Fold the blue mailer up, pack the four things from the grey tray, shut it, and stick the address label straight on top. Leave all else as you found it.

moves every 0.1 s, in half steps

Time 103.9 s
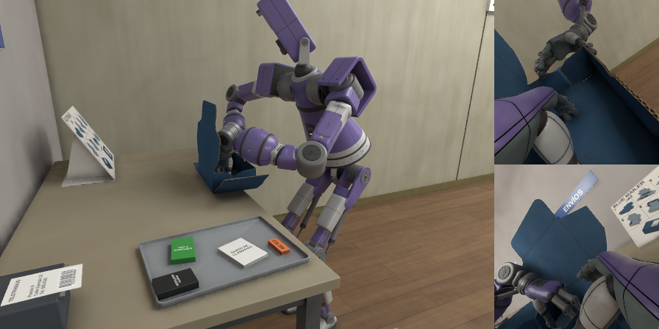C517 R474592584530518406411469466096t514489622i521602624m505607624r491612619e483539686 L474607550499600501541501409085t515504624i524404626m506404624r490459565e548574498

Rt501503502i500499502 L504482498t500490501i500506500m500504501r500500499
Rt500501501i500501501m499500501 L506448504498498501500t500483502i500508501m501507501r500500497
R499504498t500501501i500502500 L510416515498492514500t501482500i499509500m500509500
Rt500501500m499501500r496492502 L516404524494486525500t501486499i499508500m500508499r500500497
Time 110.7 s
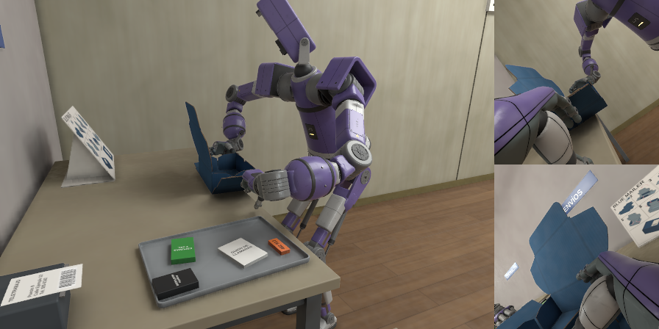C517 R474592584529517406411469466096t515485621i521601626m505606625r492607620e483540685 L501599489482584552528555421056t515489624i524418625m506418625r490460566e574571483

L483444548495504498500
L482444551495502498500m501501500
L479450554495500498500
L479456559495500498500
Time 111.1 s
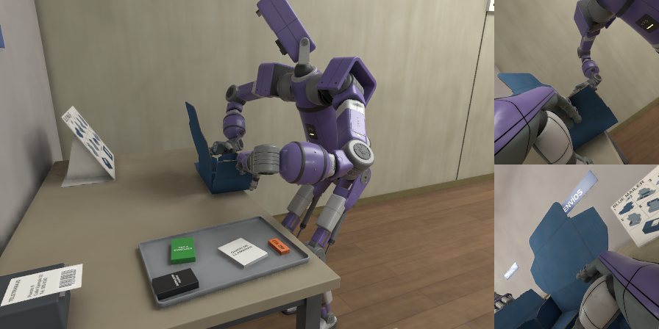C517 R474592584529517406411469466096t515485621i521601626m505606625r492607620e483540685 L498588499484586548528551419055t515489624i524418625m507419625r490460566e575570482

L477462564
L475468569
L475476569m499499501e481514516
L476482571500500500500e476514516
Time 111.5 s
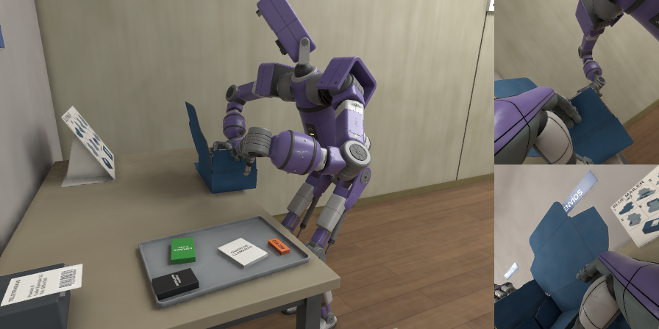C517 R474592584529517406411469467096t515485621i521601626m505606625r492607620e483539685 L493581513484587547528549418055t515489624i524418625m507419625r490460566e573571484

R501504502501498497500 L475490569495500498500e477512513
R503500501500498500500 L477502568490500498500m500498500
R503498501498500501500 L478518561484498499500
R504496500497500504500 L482532555476496500500
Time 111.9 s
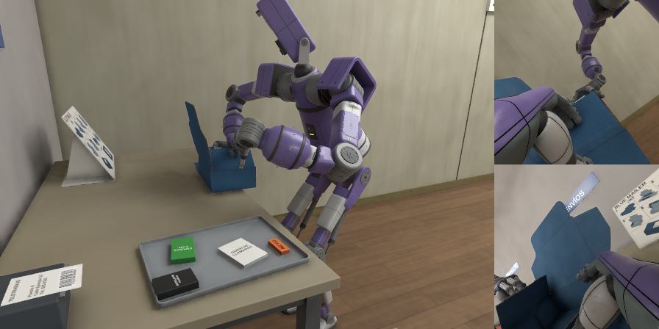C517 R474591584529518406412467466096t515485621i521602626m504606625r489606620e483539686 L489581526485590541529543415054t515489624i524420625m506419625r490460566e568573486

R505494502497500504500 L487542544468496502500i500497501
R504494500497500504500 L494546529464496504500m500498500
Rt500496498i500509496m500507496r500511497 L500546518462496505500
Rt500500501i500503499m499500500r500499500 L502544513460496504500i500498500m500501500
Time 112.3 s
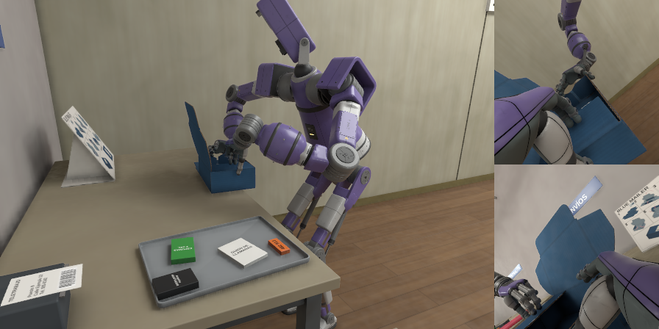C517 R475590585529517406413464467096t515484621i521603625m504607625r487604621e484539686 L487590533482597517531522407056t515489624i523418626m506417625r490460566e567573486

R500498500t500496498i501512495m500506497r500510497 L502538508460498504500
Ri501511495m500504498 L502528504464498504500
Rt500497497 L501514502479498501500
Rt500499499r500502499 L500506500491500500500
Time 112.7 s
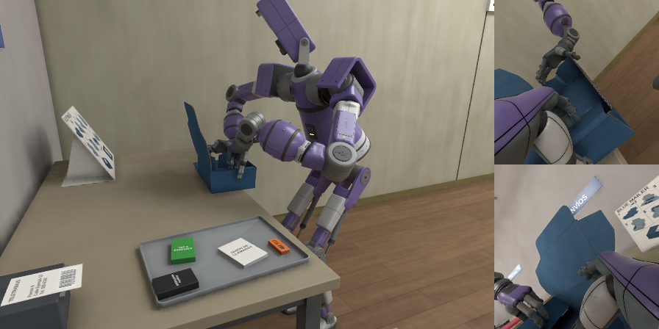C517 R475590585529517406413464467096t515480619i521611622m504613622r487614618e484539686 L487596533480598494532501405056t515489624i523417625m506418626r490460566e566573486

Ri500505497
Rt500501501 Li501500500
hold
R497500499 L501494497508500498500
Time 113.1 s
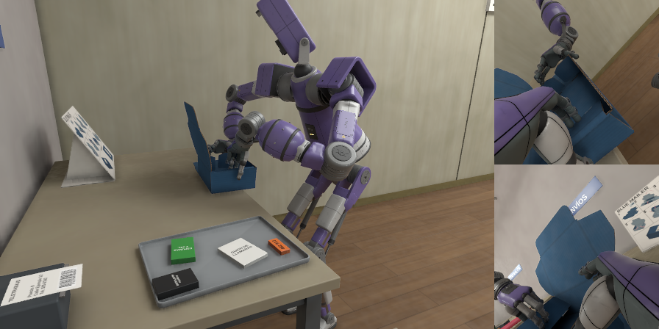C517 R475590585529517406413464467096t515481619i521612622m504613622r487614618e484539686 L487596533480598493532500405056t515489624i524418625m506418626r490460566e565572486

R495498498 L500486496516500497500
R492498497 L500484496519500498500i500501500
R492498497 L498486496515500499500
L499492498511500499500
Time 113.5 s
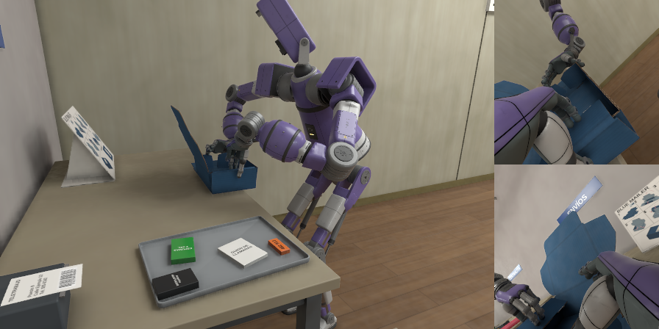C517 R474590584529517406413464467096t515481619i521612622m504613622r487614618e483539686 L487593533481598505532510406056t515489624i524417625m506418626r490460566e566573486

hold
L501506502496500500500i500502500
L501514502487500502500
L501518502483500501500
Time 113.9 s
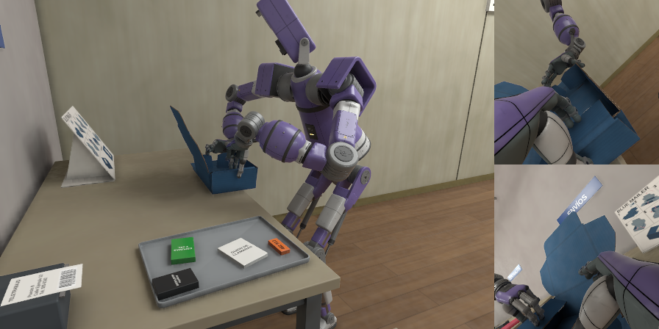C517 R474590584529517406413464467096t515481619i521612622m504613622r487614618e483539686 L487593533481598503532509406055t515489624i524418625m506418626r490460566e566573486

L501518502480500500500
L501512502485500501500
hold
hold
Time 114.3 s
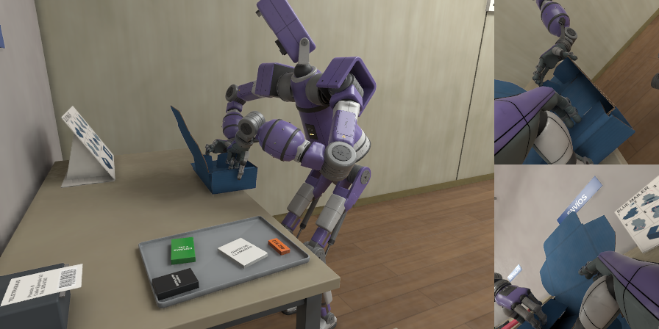C517 R474590584529517406413464467096t515481619i521612622m504613622r487614618e483539686 L487596533480598493532500405055t515489624i524419625m506418626r490460566e565572486

hold
hold
L498506501t500495500m500505500
L499508503
L500510500t500495500m500505500
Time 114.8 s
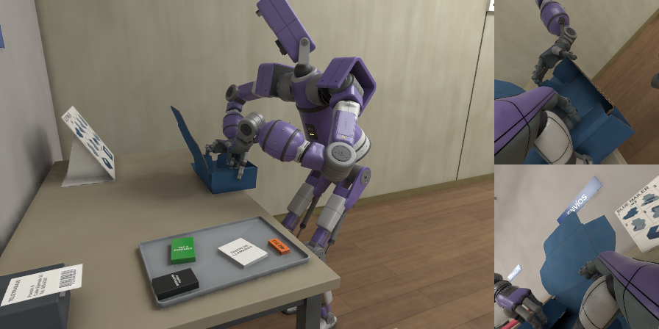C517 R474590584529517406413464467096t515481619i521612622m504613622r487614618e483539686 L487596533480598493532500405049t515485624i524419625m506422625r490460566e565573486

L501508497t500496500m501500500
L500508496t500495499i500503500m500503499r500500499
L502508495t500494499i500504500r500500498
Lt500494499i500505500m500505499r500500497
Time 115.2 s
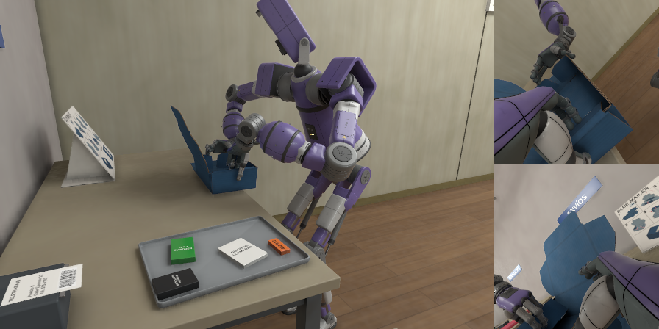C517 R474590584529517406413464467096t515481619i521612622m504613622r487614618e483539686 L487598532480598493532500405044t515481624i524421625m506423625r490460565e566573486

hold
L499502498t501495500i500505500m500505500
Lt501494500r500500499
Lt501493499i499505499m500505499
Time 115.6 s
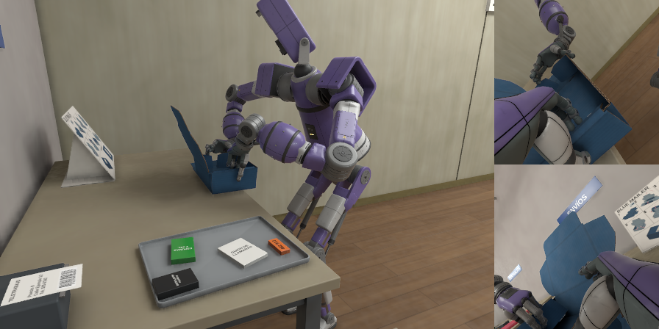C517 R474590584529517406413464467096t515481619i521612622m504613622r487614618e483539686 L487598532481598493532500405041t515480624i524423626m506425625r490460563e566573486

Lt501491499i499506499m500506499r500499498
L499504498t501490498i499506499m500507498
L501504497t501489498i500506499
L501504497t501488498i500506499m500507498r500500499
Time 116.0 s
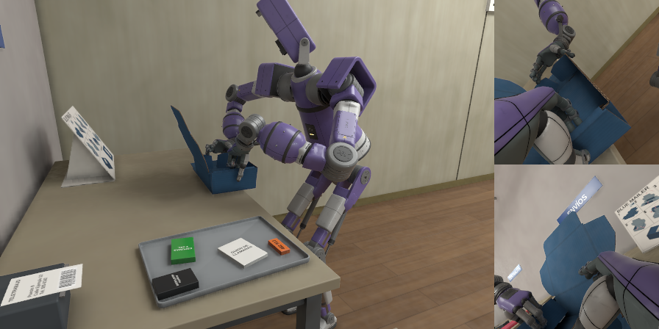C517 R474590584529517406413464467096t515481619i521612622m504613622r487614618e483539686 L488598532480598493532500405035t515477623i524426625m506428625r490459561e567573486

L501504497t501488498i500506499
L501506497t502487497i499507499m500507498r500500499
L500506496t502486497i499507499m500508498
L500504496t502486497i499508499m500509498r500500499
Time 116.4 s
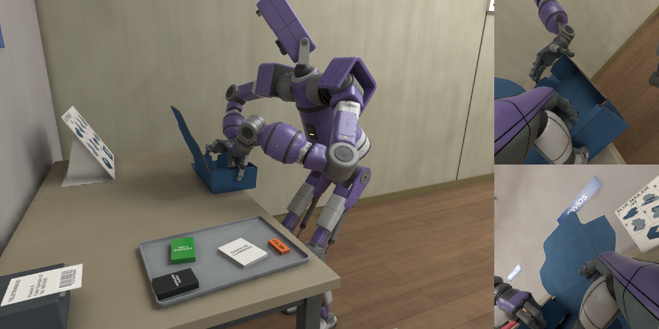C517 R474590584529517406413464467096t515481619i521612622m504613622r487614618e483539686 L488598531480598493532500405031t515474623i523428625m506429625r490459560e567573486

L500504496t502486497i499508499
L502504495t502485497i499509498m499511497r500499499
Lt502484496i499511498m499512496r500499499
L502502495t503484496i499512498m499513496
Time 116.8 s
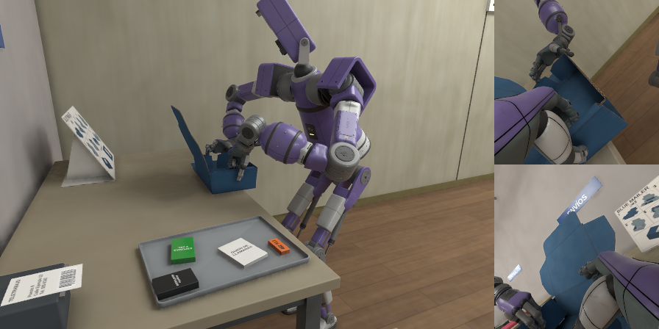C517 R474590584529517406413464467096t515481619i521612622m504613622r487614618e483539686 L488598530480598493532500405027t514471623i523429625m506430625r490458559e568573486

L502502495t503483495i499512497m500514495r500500499
L502502495t503481495i499513497m500514495
L500504496t503479494r500500499
L502504495t503478494i499513497m499515495
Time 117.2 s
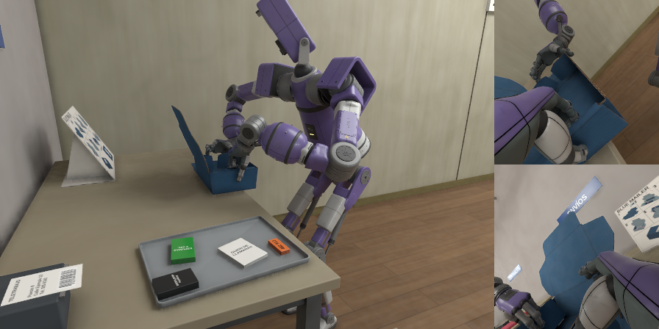C517 R474590584529517406413464467096t515481619i521612622m504613622r487614618e483539686 L488598529480598493532500405024t515470623i524430625m507432625r490458558e568573485

Lt503478492i498514496m499516494r500499499
L502504495t504477492i498516495m499517493
hold
Lt504476491m499518493r500500499
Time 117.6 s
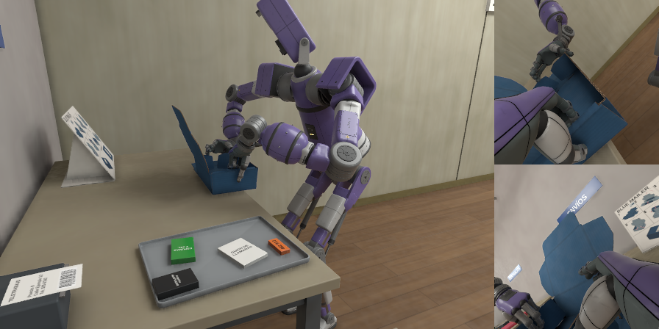C517 R474590584529517406413464467096t515481619i521612622m504613622r487614618e483539686 L489598529480598493532500405023t514469623i523431625m506432625r490457557e569573485

hold
hold
L501504497513500505500
L500504496526500508500
L502504495532500511500
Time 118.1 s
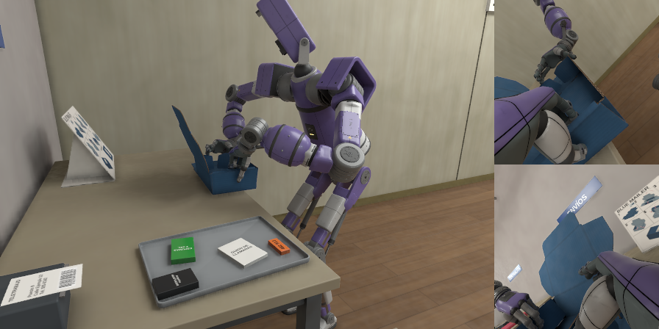C517 R474590584529517406413464467096t515481619i521612622m504613622r487614618e483539686 L489598529478597502532509406021t514468623i523432625m506433625r490457556e572574485

L500504496529500510500
L499504498521500508500
Lt505479492r499500499
hold
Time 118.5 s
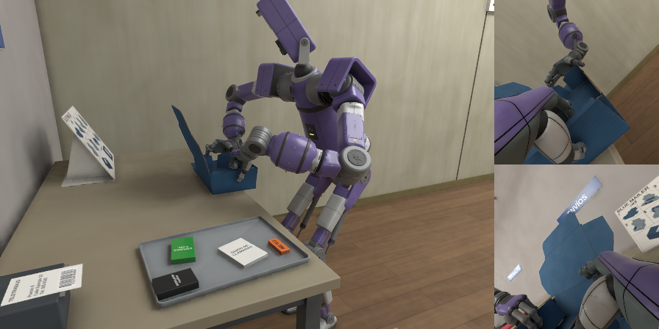C517 R474590584529517406413464467096t515481619i521612622m504613622r487614618e483539686 L489598528473595515531524408019t514467622i523432625m506433626r490457556e576576486

hold
L498502505497500499500t502490497i499508498m500509496
L497500508494500496500t500501500i500501500m500501500r501500501
L496498511491500495500i500499500m500499500
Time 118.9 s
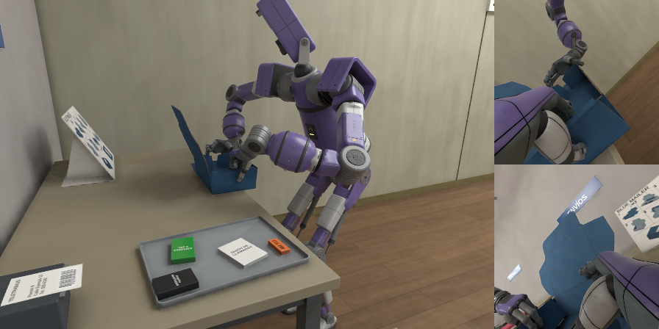C517 R474590584529517406413464467096t515481619i521612622m504613622r487614618e483539686 L488598529474596513531521407022t514469622i523431625m506433626r490457556e575575486

L497498512489500496500t500501500i500498500m500498500
L497498512490500498500i500498500m500498500
L496496511490500498500t500500499i500498500m500498500
L496496511489500496500t501509501i500491500m500491499r500501503
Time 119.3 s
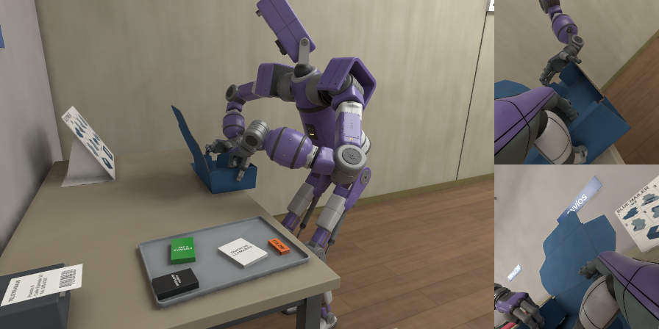C517 R474590584529517406413464467096t515481619i521612622m504613622r487614618e483539686 L488598531476597505532513406028t514472623i523428625m506430626r490457556e572574486

L496496511489500496500t501519502i500483500m500484499r500501505
L495496509489500496500t501522501i500481499m500484499r500501505
L495496509489500496500t501512501i500486499m500493500r500501505
L495496509489500496500t500502500i500492499m501500500r500501504
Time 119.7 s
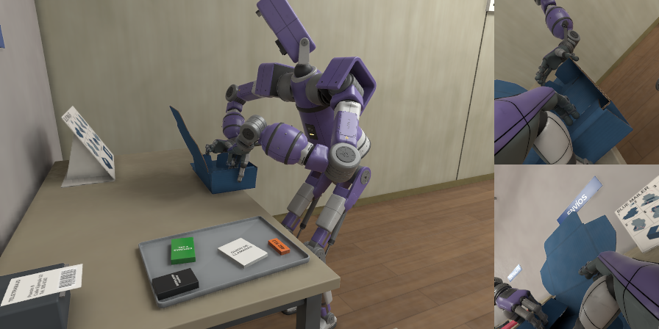C517 R474590584529517406413464467096t515481619i521612622m504613622r487614618e483539686 L487597532479598498532505405068t515493624i523408625m506413625r490459562e568573486

L498498510489500496500i500502500m500503500r500501503
Li500508501r500501502
Li500509501m500502500
L499500498i500506501
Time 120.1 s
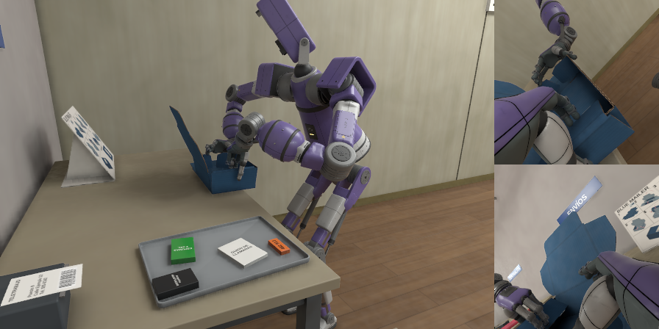C517 R474590584529517406413464467096t515481619i521612622m504613622r487614618e483539686 L487597533480598493532500405062t515491624i523412625m506415625r490460566e565573486

hold
Li501503500
L500500500m500499500
Li500503500
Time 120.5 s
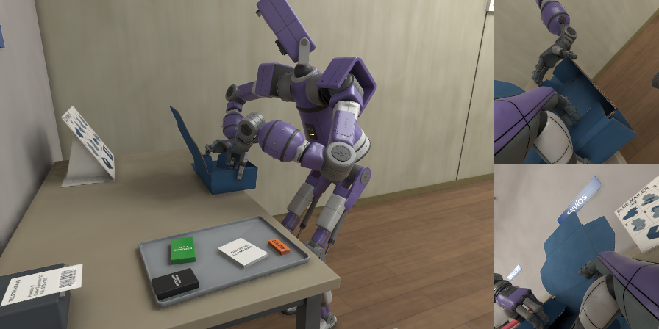C517 R474590584529517406413464467096t515481619i521612622m504613622r487614618e483539686 L487596533480598493532500405060t515491624i524415625m506416625r490460566e565573486

L503500501i500502500
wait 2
L500500500
hold
Lt500495500m500505500
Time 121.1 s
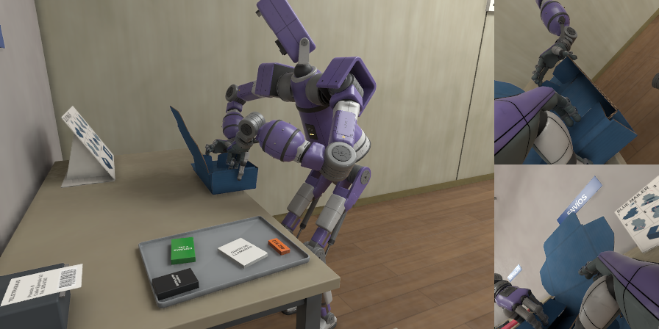C517 R474590584529517406413464467096t515481619i521612622m504613622r487614618e483539686 L487596533480598493532500405060t515491624i524417625m506416625r490460566e566573486

L499502498
L501504497t501500500m500505500
L501506497t500501500i500501500m500505500
L502506495t500494500i500503500m500502500
